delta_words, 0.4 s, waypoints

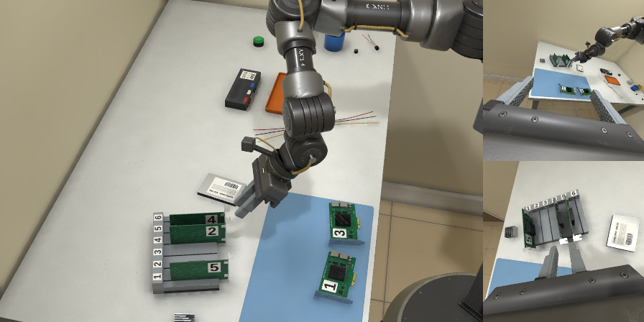R 10 1059 926, -60 80 -11, -7 8 99, 22. L 414 860 601, -83 35 44, 43 -13 90, 110. Camera 1178, 1 71 71, 100 -1 0

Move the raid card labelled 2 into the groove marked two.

R left 31 down 45 near 5 L right 1 away 1
